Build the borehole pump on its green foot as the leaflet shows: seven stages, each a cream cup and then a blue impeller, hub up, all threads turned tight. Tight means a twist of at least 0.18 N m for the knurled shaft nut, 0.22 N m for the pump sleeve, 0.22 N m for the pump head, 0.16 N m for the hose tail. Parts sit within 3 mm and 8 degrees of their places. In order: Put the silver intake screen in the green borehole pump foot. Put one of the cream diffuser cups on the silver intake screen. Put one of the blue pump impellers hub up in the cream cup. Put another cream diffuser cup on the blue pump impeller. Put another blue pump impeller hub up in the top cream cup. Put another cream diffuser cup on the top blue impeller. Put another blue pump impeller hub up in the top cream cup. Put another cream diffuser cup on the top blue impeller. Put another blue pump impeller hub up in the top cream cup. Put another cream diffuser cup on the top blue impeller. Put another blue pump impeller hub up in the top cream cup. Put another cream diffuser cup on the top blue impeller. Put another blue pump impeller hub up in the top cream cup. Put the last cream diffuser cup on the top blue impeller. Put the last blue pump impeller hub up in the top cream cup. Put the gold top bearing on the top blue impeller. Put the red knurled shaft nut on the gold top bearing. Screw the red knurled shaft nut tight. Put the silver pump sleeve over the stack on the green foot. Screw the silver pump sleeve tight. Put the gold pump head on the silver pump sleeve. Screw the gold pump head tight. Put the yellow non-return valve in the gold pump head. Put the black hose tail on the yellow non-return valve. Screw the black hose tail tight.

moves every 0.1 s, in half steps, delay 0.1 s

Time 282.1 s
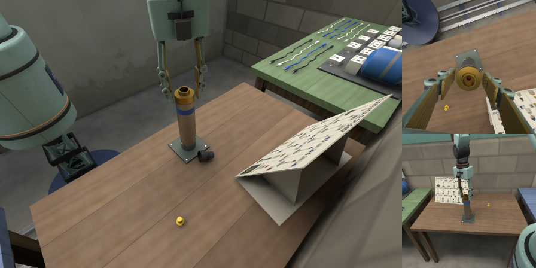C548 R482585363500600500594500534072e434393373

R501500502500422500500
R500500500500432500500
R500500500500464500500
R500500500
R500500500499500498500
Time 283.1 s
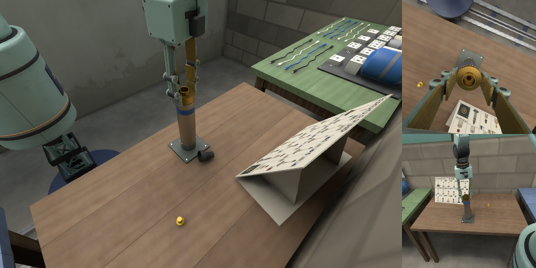C548 R482585362500600500556500583058e434393373

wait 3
R500500500499534498500
R500500500499568498500
R500500500500578500500
R500500500502578499500
R500500500500578500500
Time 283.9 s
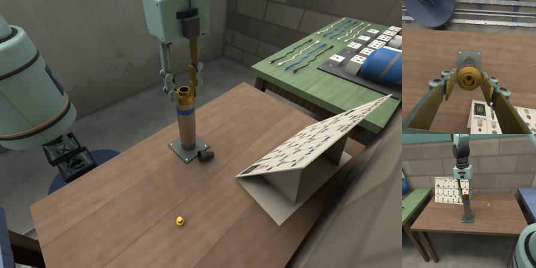C548 R482585362500600500588500547058e434393373

R500500500500578500500
R500500500500578500500
R500500500500578500500
R500500500500576500500
R500500500500576500500
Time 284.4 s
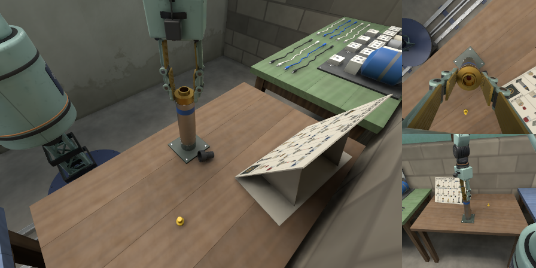C548 R482585362500600500598500481058e434393373

R500500500500578500500
R500500500500578500500
R500500500500578500500
R500500500500578500500
R500500500500576500500
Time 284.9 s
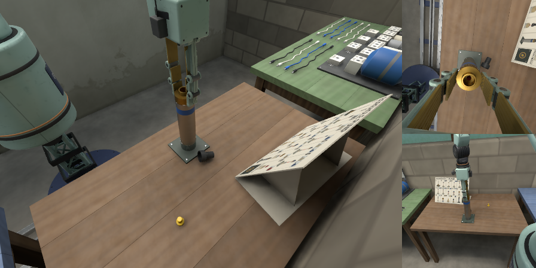C548 R482585362500600500559500419058e434393373

R500500500500578500500
R500500500500578500500
R500500500500578500500
R500500500500578500500
R500500500500578500500
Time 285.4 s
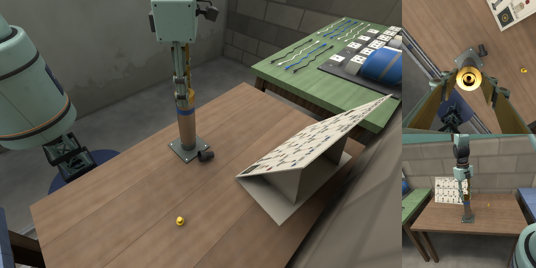C548 R482585362500600500488500401058e434393373

R500500500500578500500
R500500500500576500500
R500500500500576500500
R500500500500578500500
R500500500500578500500
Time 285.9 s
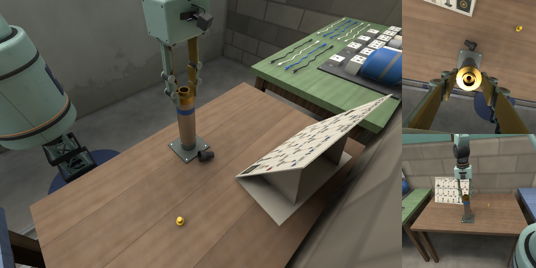C548 R482585362500600500419500441058e434393372

R500500500500578500500
R500500500500578500500
R500500500500574500500
R500500500500568500500
R500500500500558500500
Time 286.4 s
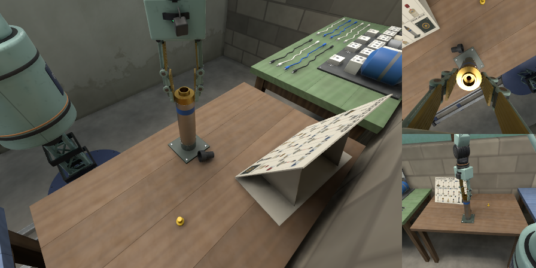C548 R482585362500600500400500510058e434393372

R500500500500548500500
R500500500500544500500
R500500500500546500500
R500502500499544498500
R500502500499544498500
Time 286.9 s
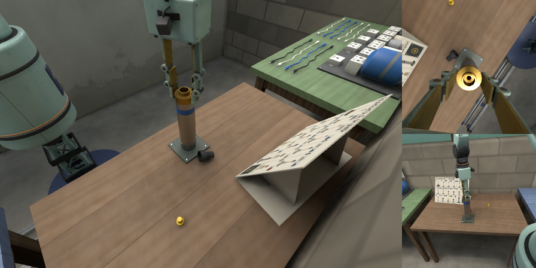C548 R482585363499600500412499548058e434393373

R500500500501542502500
R500500500501542502500
R500502500499534498500
hold
R500502500500504500500
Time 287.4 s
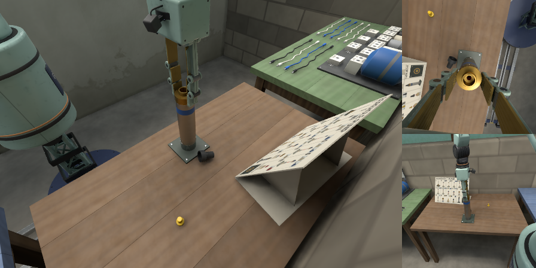C548 R482585363500600500435500576059e434393373

hold
hold
R500500500500502500514
hold
hold
hold
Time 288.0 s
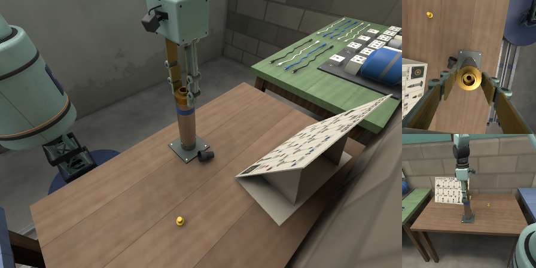C548 R482585363500600500436500576069e434393373

hold
hold
R500470500
R498438497
R496420484500494500500
R498432464501486502460
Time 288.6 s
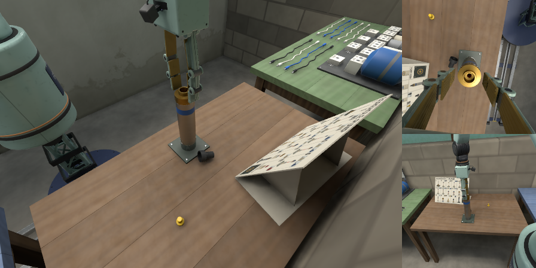C548 R482578362501600500436501577073e429389374

R500466434501476502500
R496504411501470502500
R497532401499468503500
R498542405498468501500
R497548412497468499500
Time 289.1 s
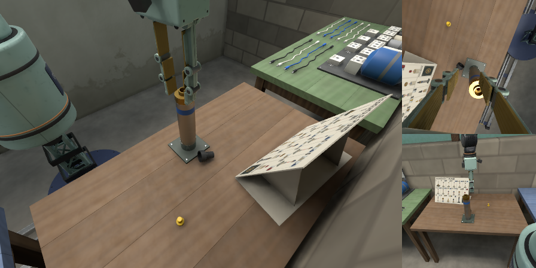C548 R481572344500600501420499560047e423387363

R494556412497468499500
R497562417496468497500
R496564420495468498500
R497570424495468498500
R498574426496468500500
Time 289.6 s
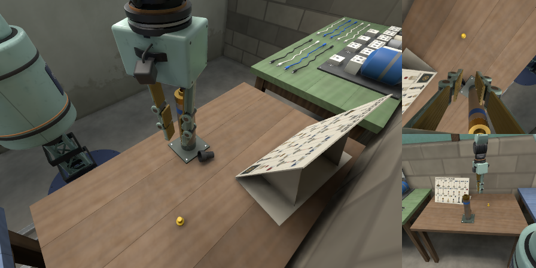C548 R480589319500600502405499530033e432402341

R496576431497468499500
R497578433496468497500
R497582437496468497500
R498584444496468497500
R498590446496468497500
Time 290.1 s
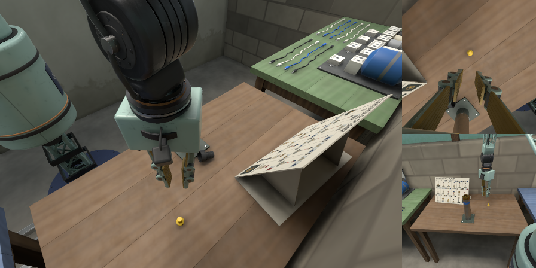C548 R479608302499600502400499503033e438416327

R499588453496468497500
R498582464496472497500
R499568478495478496500
R500540491494488497500
R501514497496496497500
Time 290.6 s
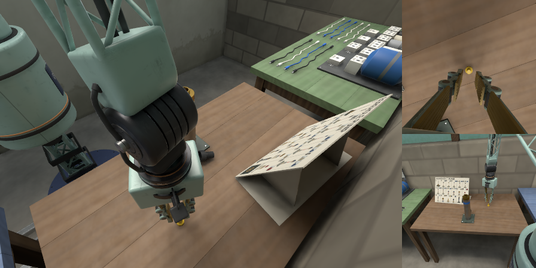C548 R479630291499600502403500476033e444436314

R501498502
hold
R500504500
R500518500
R503532501
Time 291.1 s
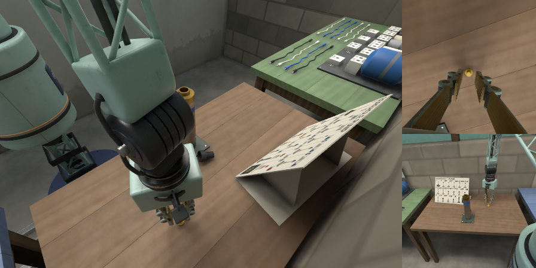C548 R479633291500600500403500474033e446438313

R501532502
R498524501
R500510500
hold
R500500500
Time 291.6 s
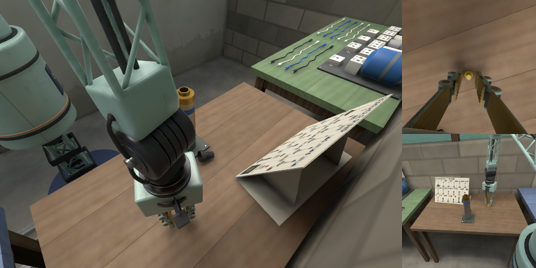C548 R479639291500600500403500474033e448442312

R500500500498500501467
hold
R501500502500500500500
hold
hold
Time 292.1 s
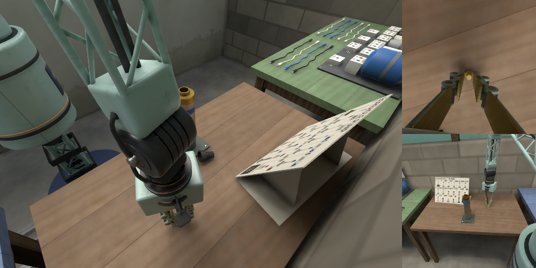C548 R479639291500600500403500474017e448442313

hold
hold
hold
R499466503500496500500
R499432507500488500500
R501406518500480500500
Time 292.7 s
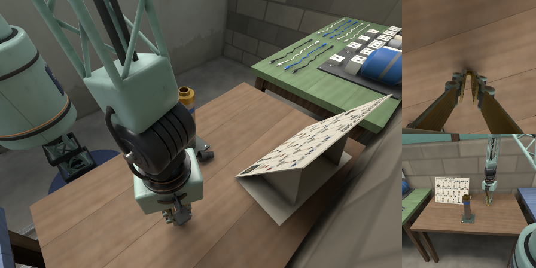C548 R479631292501600499405501470012e445436315

R501404531501476502500
R501402543502474503500
R500402550502472503500
R503408555502470503500
R504412560502472503500
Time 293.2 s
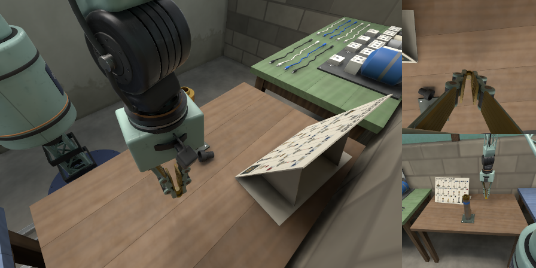C548 R479607302501600499414501450012e438417326

R504414564502472503500
R503414567504472503500
R503418571504472503500
R502422574504472503500
R504426580504472503500
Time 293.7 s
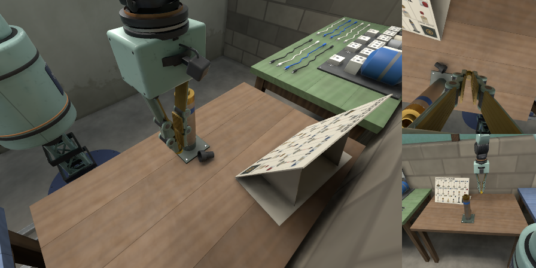C548 R480584320501600499430500429012e429398344

R503430583504472503500
R506440588504472503500
R504450594504472503500
R504468601504472503500
R503488604504472503500
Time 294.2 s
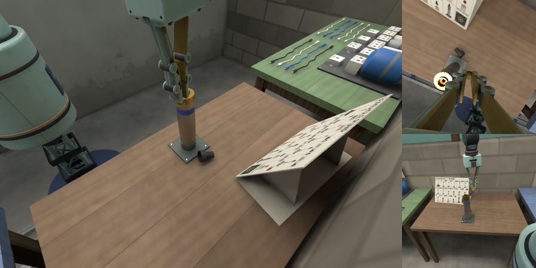C548 R481568344501600499451499413012e420384363

R506510593503474501500
R504520573503480501500
R503516542504488500500
hold
hold
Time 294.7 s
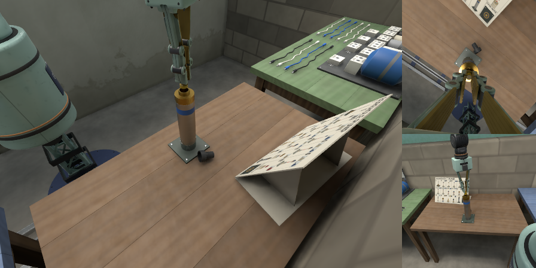C548 R482570363500600498468499405012e423384376

R499502498
hold
R500512500
R500522500
R501526502
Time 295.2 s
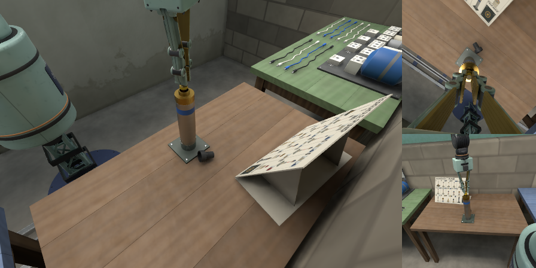C548 R482571362500600500467500405012e423384375

R500522500
R500518500
R500516500
R500510500
hold
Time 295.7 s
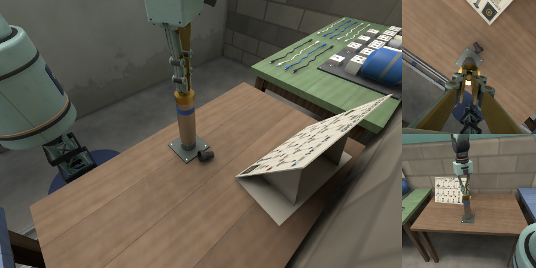C548 R482576362500600500467500405012e428388374

hold
R500502500500500500514
hold
hold
hold
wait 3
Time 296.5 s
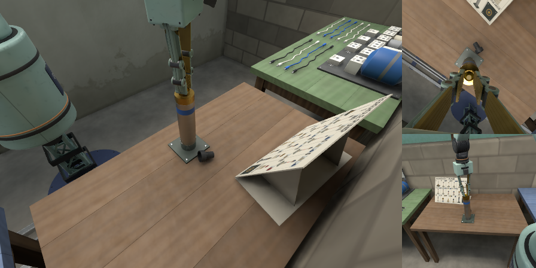C548 R482577362500600500467500405027e428388374

R500502500
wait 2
R500468500
R505440497501498502533
R523440483502490508500
R549472468503480514500
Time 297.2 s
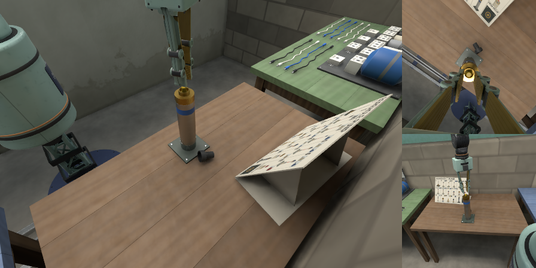C548 R483568362500600500469500405027e423384375

R561524461505474518500
R557564466506474519500
R553590468505474518500
R546598472504474516500
R533598477503474514500
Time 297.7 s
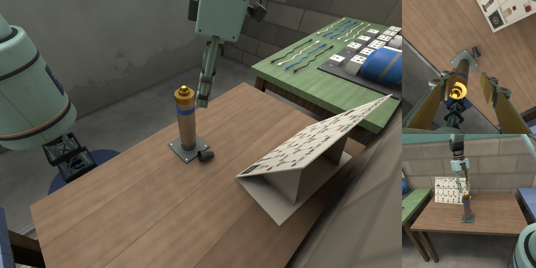C548 R498580353482598504492502400060e440400368

R528604480502474512500
R521606484502474512500
R514606488502474512500
R508608489503472514500
R500606491502474512500
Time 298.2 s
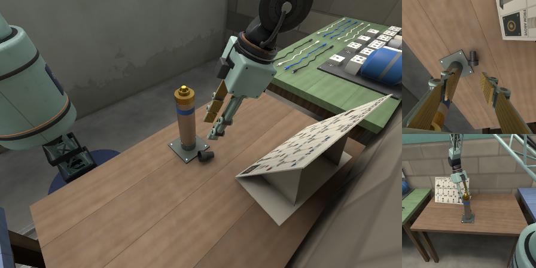C548 R504608348466594502516508402060e463430363

R494594494503478510500
R489576497502482508500
R495544498499488503500
hold
hold
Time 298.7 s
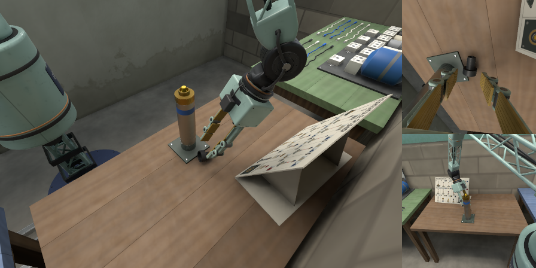C548 R502627347457590499530513406060e474453362

hold
R496520500
R491538500
R488548500
R488544500
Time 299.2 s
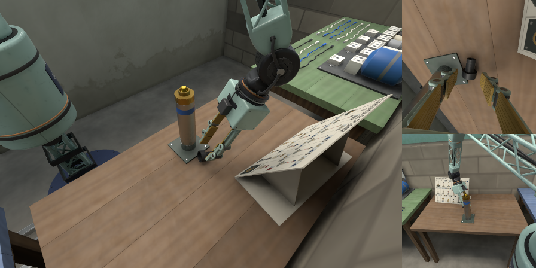C548 R501632347457590498531512406060e475455362

R491534500
R494526501
R497512499
hold
hold
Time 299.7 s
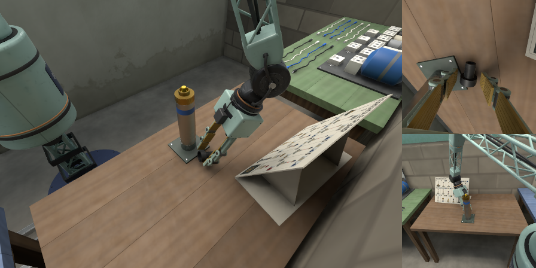C548 R499640347458591498531512406060e477461362

R501500502500500500473
hold
R500500500
hold
hold
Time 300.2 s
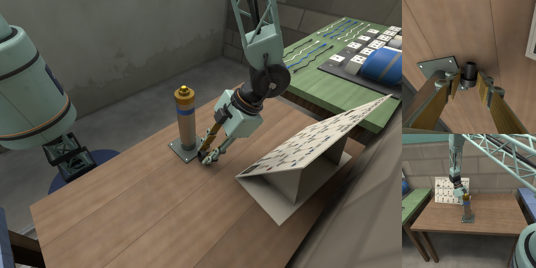C548 R499639347458591498531512406042e477461362

hold
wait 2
R500466500
R500430500
R500402500
R500398500
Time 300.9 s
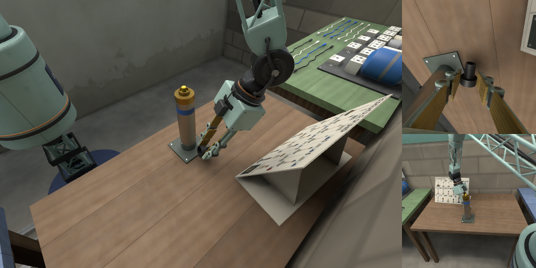C548 R499627347459591498531511406042e473449363

R500394500
R500392500
R500390500
R500390500
R500392500
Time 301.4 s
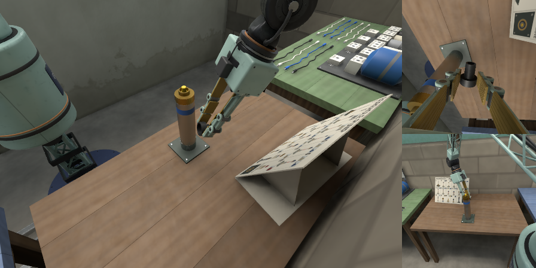C548 R499597347459591498531511406042e462427365

R500396500502500503500
R500410500507498501500
R500428500512494498500
R498454501520490491500
R497474502527486487500
